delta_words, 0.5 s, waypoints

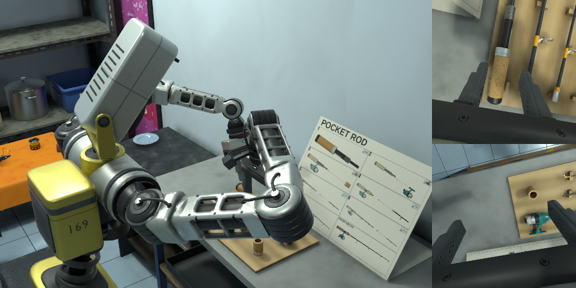R 88 719 1111, 0 100 0, -55 0 83, 110. L 72 843 1466, 21 92 -33, -85 0 -53, 42. Base. Camera 936, -1 45 89, 100 3 0

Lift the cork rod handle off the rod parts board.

R right 0 L right 2 down 65 away 1 ccw 1
